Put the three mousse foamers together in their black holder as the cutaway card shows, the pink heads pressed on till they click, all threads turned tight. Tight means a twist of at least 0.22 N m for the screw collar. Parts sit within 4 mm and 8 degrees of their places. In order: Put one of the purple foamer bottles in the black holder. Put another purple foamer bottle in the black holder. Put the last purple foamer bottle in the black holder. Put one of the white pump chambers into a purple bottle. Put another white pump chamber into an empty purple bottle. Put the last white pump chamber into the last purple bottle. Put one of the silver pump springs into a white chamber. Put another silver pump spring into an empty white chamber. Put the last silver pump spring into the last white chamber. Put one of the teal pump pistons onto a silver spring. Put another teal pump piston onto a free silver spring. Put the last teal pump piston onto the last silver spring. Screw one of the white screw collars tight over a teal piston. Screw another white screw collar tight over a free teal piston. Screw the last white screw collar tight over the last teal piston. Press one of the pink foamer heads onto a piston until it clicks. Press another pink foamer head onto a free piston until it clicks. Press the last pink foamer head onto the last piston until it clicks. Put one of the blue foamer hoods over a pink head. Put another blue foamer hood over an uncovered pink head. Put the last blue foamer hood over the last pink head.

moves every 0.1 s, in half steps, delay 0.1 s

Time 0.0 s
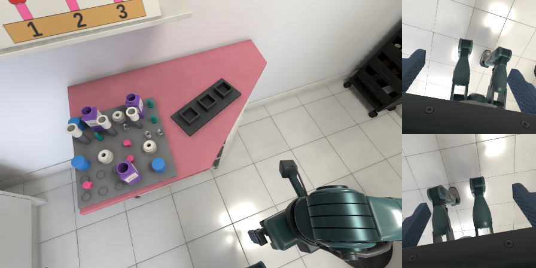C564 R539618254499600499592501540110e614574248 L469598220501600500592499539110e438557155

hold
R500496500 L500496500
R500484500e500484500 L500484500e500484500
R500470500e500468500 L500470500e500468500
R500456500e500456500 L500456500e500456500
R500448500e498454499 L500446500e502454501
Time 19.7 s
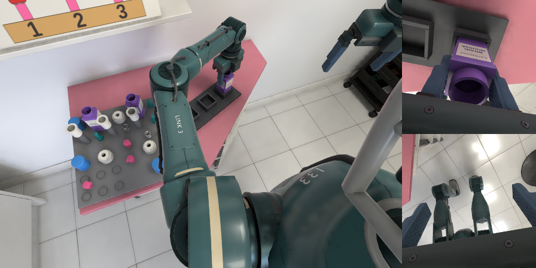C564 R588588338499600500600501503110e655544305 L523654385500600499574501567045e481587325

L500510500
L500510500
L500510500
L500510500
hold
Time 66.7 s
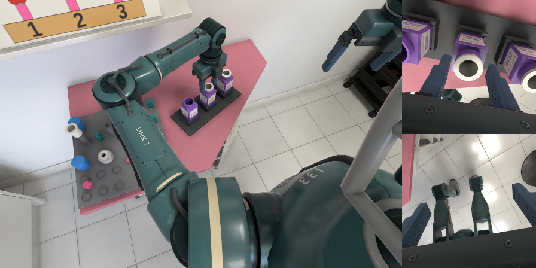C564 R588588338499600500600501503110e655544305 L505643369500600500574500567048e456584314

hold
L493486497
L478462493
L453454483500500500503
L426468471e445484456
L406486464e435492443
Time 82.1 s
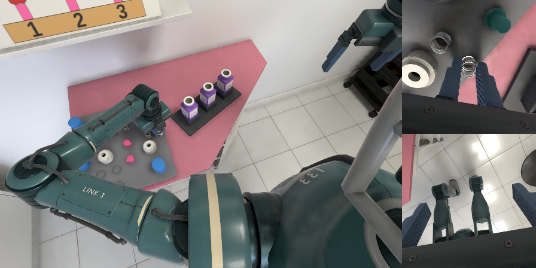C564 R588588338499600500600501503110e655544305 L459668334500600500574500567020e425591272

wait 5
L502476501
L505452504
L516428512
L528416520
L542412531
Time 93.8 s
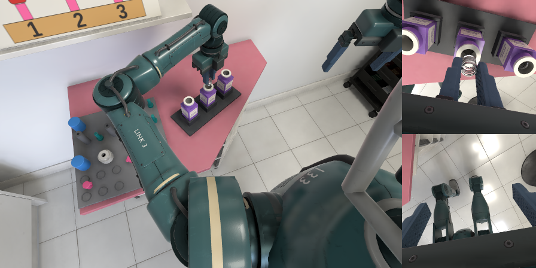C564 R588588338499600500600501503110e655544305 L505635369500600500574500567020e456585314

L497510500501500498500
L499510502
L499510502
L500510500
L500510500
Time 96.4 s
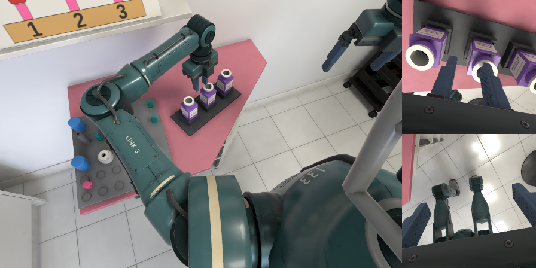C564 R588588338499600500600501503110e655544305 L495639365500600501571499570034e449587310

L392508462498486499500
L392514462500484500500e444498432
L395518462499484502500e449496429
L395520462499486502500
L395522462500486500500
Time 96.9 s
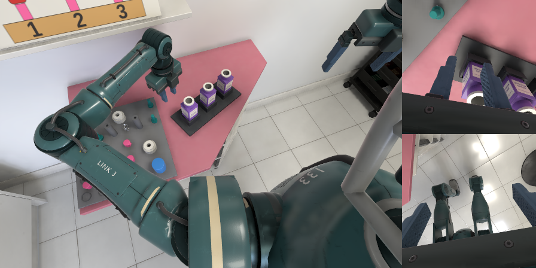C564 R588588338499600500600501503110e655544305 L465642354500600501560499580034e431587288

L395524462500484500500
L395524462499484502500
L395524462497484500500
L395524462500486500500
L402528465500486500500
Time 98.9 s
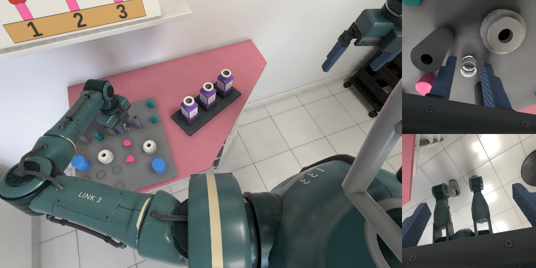C564 R588588338499600500600501503110e655544305 L426668340500600500543500590034e424590269

hold
L500500500500500500483
hold
hold
hold
L500500500500500500495
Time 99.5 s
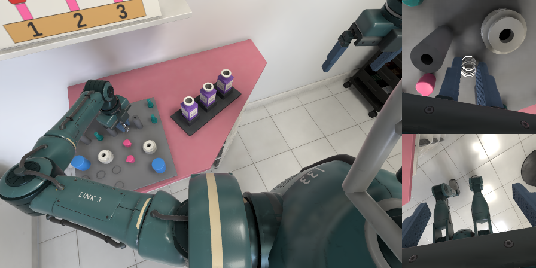C564 R588588338499600500600501503110e655544305 L426668340500600500543500590020e424590269

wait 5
L502476501
L504446501
L510418503
L522406505
L544408509
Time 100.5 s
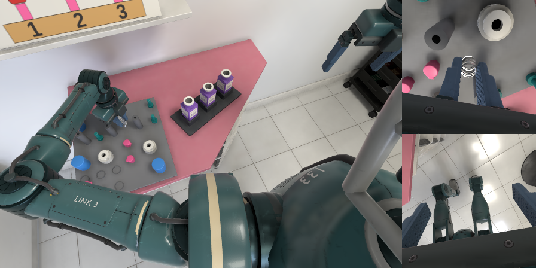C564 R588588338499600500600501503110e655544305 L427655340500600500543500590020e423588267

L567424512
L589446520
L601464521
L608474522e514492550
L608474522
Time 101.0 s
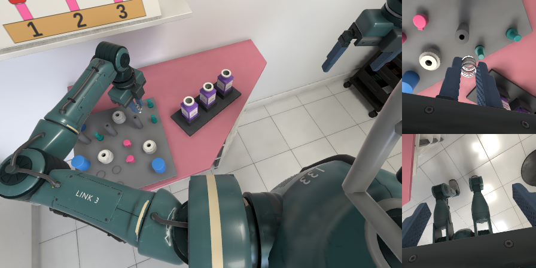C564 R588588338499600500600501503110e655544305 L448640344499600500543500590020e425586273

L608474522
L608476522
L608476522
L603478521
L590490518
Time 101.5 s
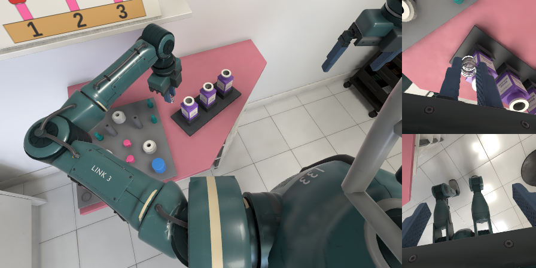C564 R588588338499600500600501503110e655544305 L476633350500600500543500590020e432585289

L570502515
L539510508
L513510503
L500508500
hold
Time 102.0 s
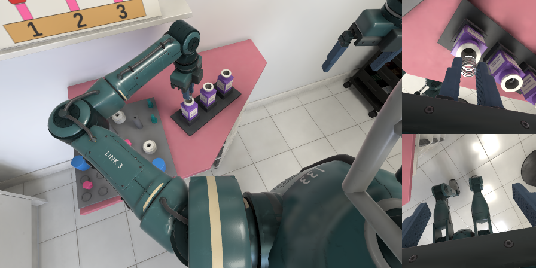C564 R588588338499600500600501503110e655544305 L488634353500600500543500590020e438586298

hold
L500500500
hold
L500504500501500498500
L500510500
L498512499e495500493
L498512499e498494499
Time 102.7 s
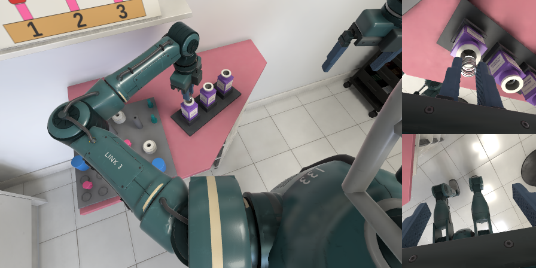C564 R588588338499600500600501503110e655544305 L488635353501600501543499590020e438586298

L500512500e500498500
L500512500
L500510500
L500512500
L500512500
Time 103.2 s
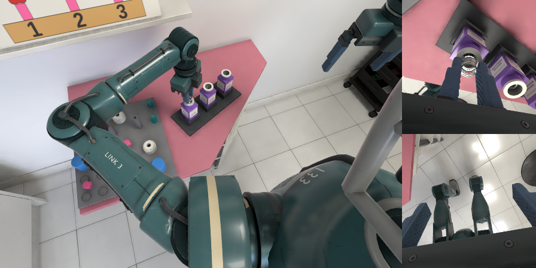C564 R588588338499600500600501503110e655544305 L488638353501600501543499590020e438586297

L500512500
L500512500
L500512500
L500508500
hold
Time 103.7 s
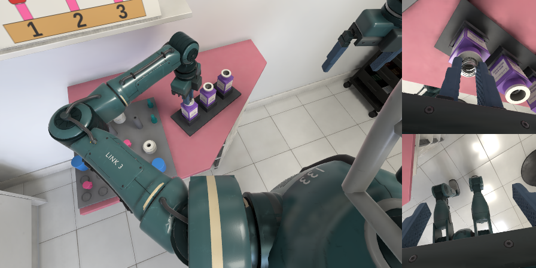C564 R588588338499600500600501503110e655544305 L488641353501600501543499590020e438588297

hold
L500500500500500500511
hold
hold
hold
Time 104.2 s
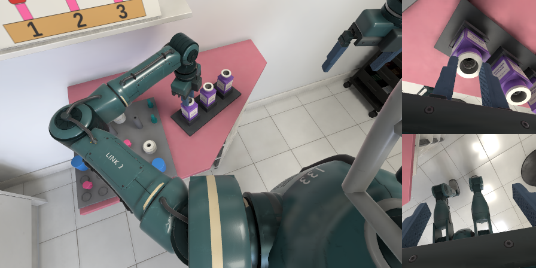C564 R588588338499600500600501503110e655544305 L488642353501600501543499590031e438588297

L496498499
L474486497
L448476494500500500495
L418488491
L399512489
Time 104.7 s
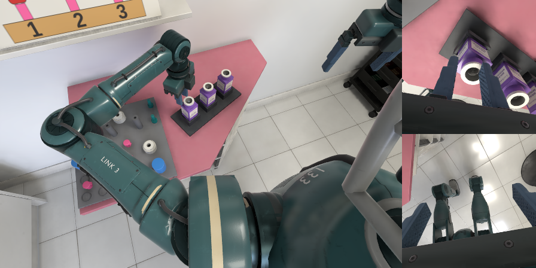C564 R588588338499600500600501503110e655544305 L480639352501600501543499590026e435587294

L392532488
L395538488
L413542490
L435542492
L464534497
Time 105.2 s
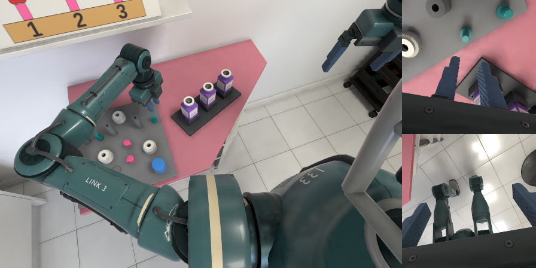C564 R588588338499600500600501503110e655544305 L455647349501600500543499590026e428588281

L487518500
L499506502
hold
hold
hold
L500528500e500500500
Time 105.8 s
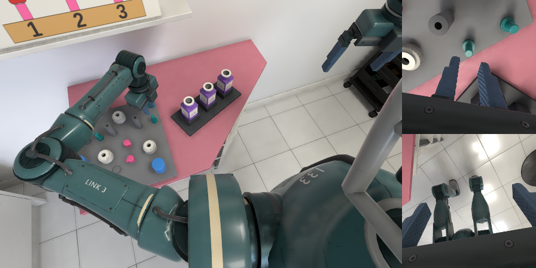C564 R588588338499600500600501503110e655544305 L452651349500600500543500590026e427590279

L498554499e502504504
L498568499e505516509
L500562500e505516509
L500546500e505514509
L500522500
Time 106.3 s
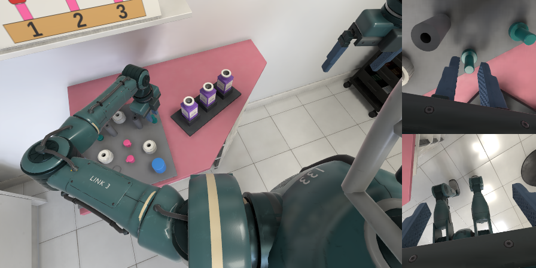C564 R588588338499600500600501503110e655544305 L452664348500600500543500590026e428592280

hold
hold
L500500500499500502484
hold
hold
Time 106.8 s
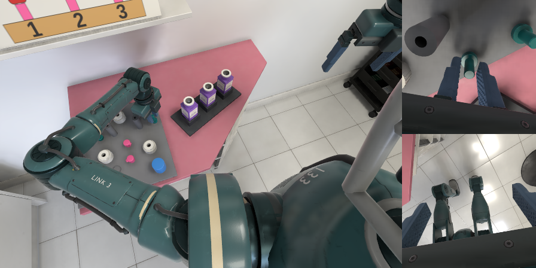C564 R588588338499600500600501503110e655544305 L452666348500600500543500590018e428593281

hold
L500500500500500500496
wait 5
L509482505
L524462512
L547446525
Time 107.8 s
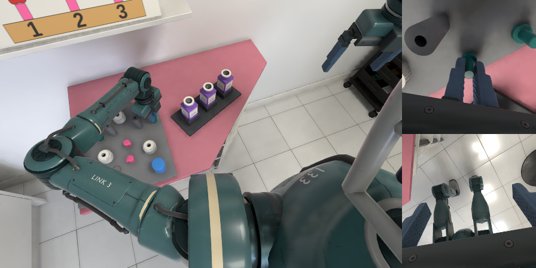C564 R588588338499600500600501503110e655544305 L453665349500600500543500590012e429592281

L567444535
L578442540
L582444542
L583444543
L584444542e544478561
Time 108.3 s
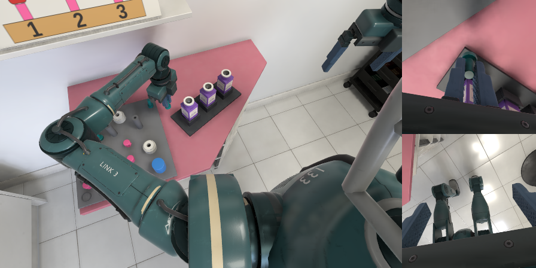C564 R588588338499600500600501503110e655544305 L469651357500600500543500590012e434591292

L583444541e548478559
L582444542e553480558
L583450543e561480559
L587452544503500500500
L589458546
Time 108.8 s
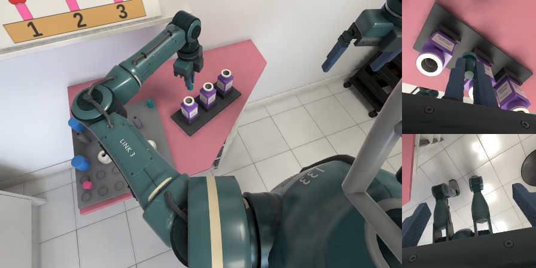C564 R588588338499600500600501503110e655544305 L491637369500600500543500590012e448585308

L591466547
L592480548
L592492545
L578508540
L557518531
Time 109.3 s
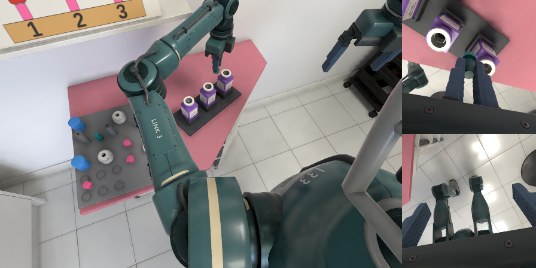C564 R588588338499600500600501503110e655544305 L517629382500600500543500590012e475582323

L532520518
L511514506
hold
hold
L500500500
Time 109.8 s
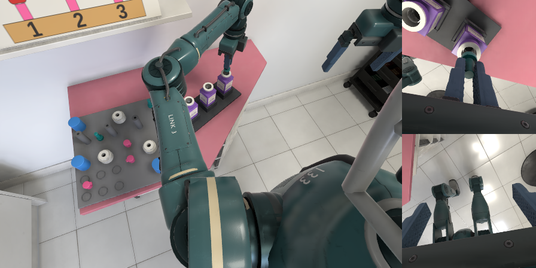C564 R588588338499600500600501503110e655544305 L522633385501600500543499590012e479584325

hold
hold
L500504500499500502500
L502510501
L502512501
L500512500
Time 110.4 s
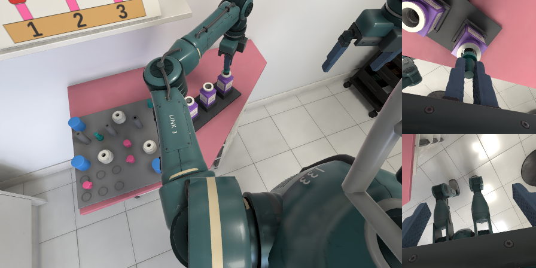C564 R588588338499600500600501503110e655544305 L523634385500600500543500590012e480584325

L500512500
L500512500
L500512500
L500512500e499496502
L500512500e500496500
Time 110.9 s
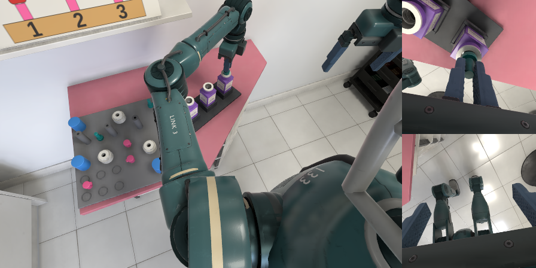C564 R588588338499600500600501503110e655544305 L523637385500600500543500590012e480586325

L500508500e500504500
L500508500500500500500e503506502
L500512500
L500508500
hold
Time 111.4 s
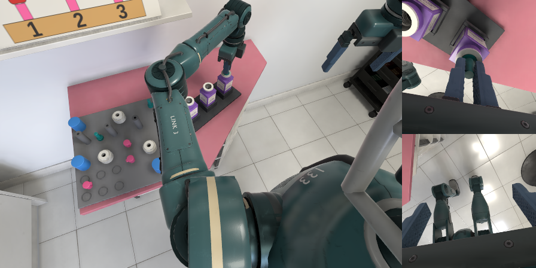C564 R588588338499600500600501503110e655544305 L523640385500600500543500590012e480586325

hold
hold
L500500500500500500511
hold
hold
hold
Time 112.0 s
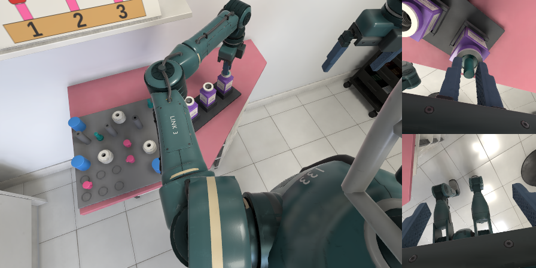C564 R588588338499600500600501503110e655544305 L523640385500600500543500590023e480586325

L500494500
L498468499500502500500
L491440493502504501503
L468432472502508501500
L444446455502510501500
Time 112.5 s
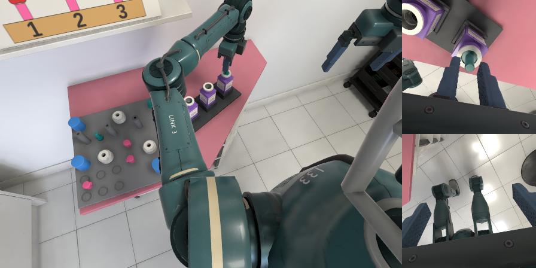C564 R588588338499600500600501503110e655544305 L522634385499600500544500590026e478584325

L423474446502512504500e406486458
L411498444502514504500
L403516451500514503500
L399522466500514503500
L395530478502514504500
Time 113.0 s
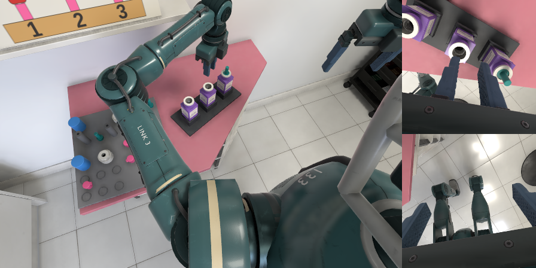C564 R588588338499600500600501503110e655545305 L503628372497600503554499584026e456581314

L396534486502514504500e439510449
L397536492502514504500e447508448
L397538494500514503500e455510451
L396538496502514504500
L397536497502514504500
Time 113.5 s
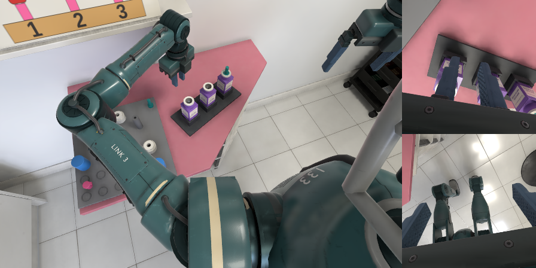C564 R588588338499600500600501503110e655544305 L473637368495600506565499576026e439585299

L397536497502512504500
L401538495503512502500
L417540498503510502500
L437540498502508504500
L467532499
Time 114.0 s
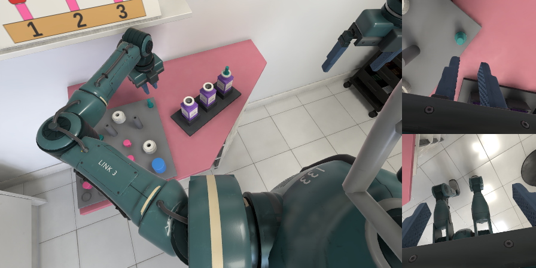C564 R588588338499600500600501503110e655544305 L449647367493599509573500568026e433589291

L490518500
hold
L500502500500500500500
hold
hold
L500526500
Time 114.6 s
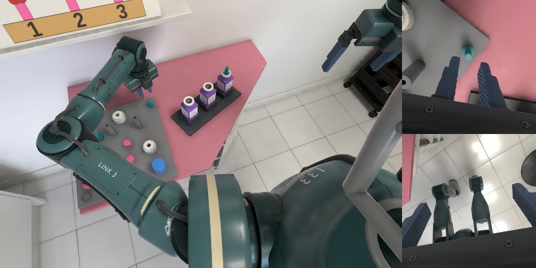C564 R588588338499600500600501503110e655544305 L446651367492599509574500567026e433590290

L500552500e503510502
L499568502
L500562503
L500544500
L500522500
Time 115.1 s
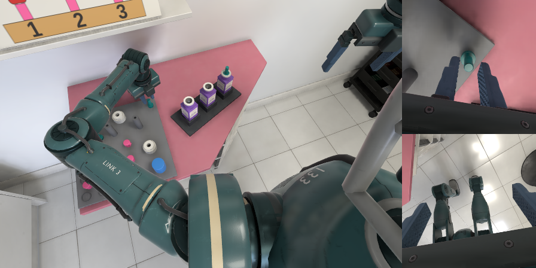C564 R588588338499600500600501503110e655544305 L446663367492599509574500567026e434593292

hold
hold
L500500500500500500483
hold
hold
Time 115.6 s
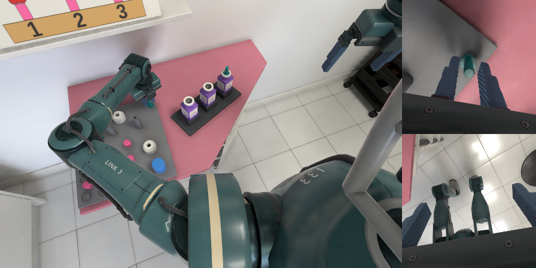C564 R588588338499600500600501503110e655544305 L446666367492599509574500567023e435594292

hold
hold
hold
L500500500500500500497
L500500500500500500497
L500500500500500500505
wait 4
L513480500
L530460501
L554448502
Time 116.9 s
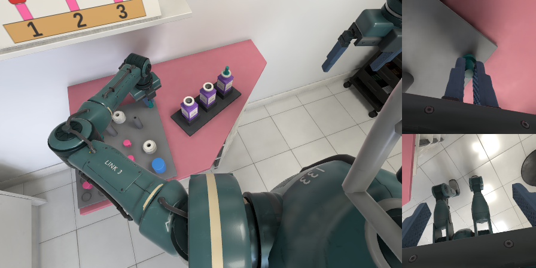C564 R588588338499600500600501503110e655544305 L447664367492599509574500567012e435594292

L577446503
L591444501e518480529
L596444502e521476532
L596446502
L596446502
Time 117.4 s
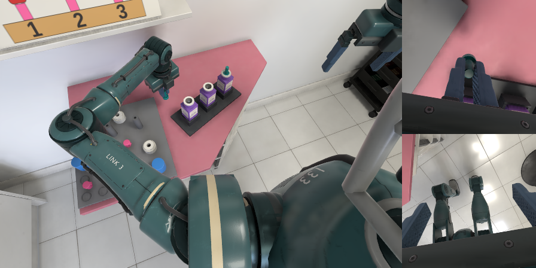C564 R588588338499600500600501503110e655544305 L466650368492599509574500567012e438589297

L594444504
L594446504
L596448502
L594450504
L583464502
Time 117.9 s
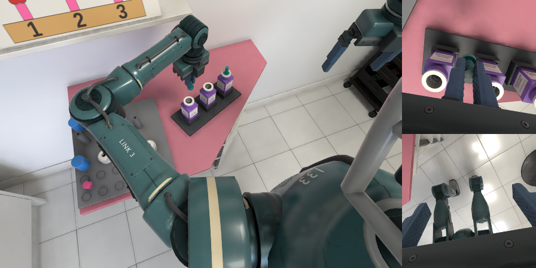C564 R588588338499600500600501503110e655544305 L491636368492599509574500567012e447585308

L567482502e539486528
L537498502
L514506501
L500508500
hold
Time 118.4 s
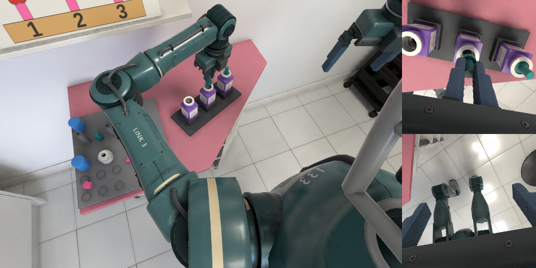C564 R588588338499600500600501503110e655544305 L505632369492599509574500567012e455583314

hold
hold
L500504500
L500508500
L500510500499500502500
L500512500
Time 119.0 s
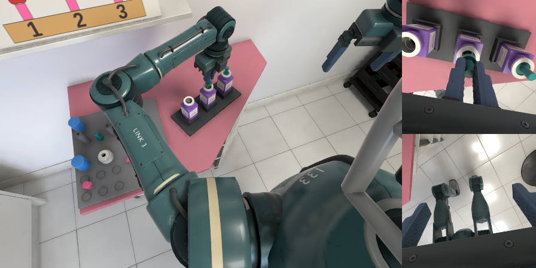C564 R588588338499600500600501503110e655544305 L505633369492599509574500567012e455583314

L500512500
L500510500
L500510500
L500512500
L500512500
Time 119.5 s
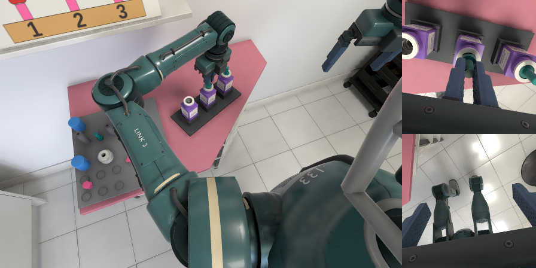C564 R588588338499600500600501503110e655544305 L505636369491599508574501567012e456584314

L500510500
L500510500
L500512500
L500510500
hold
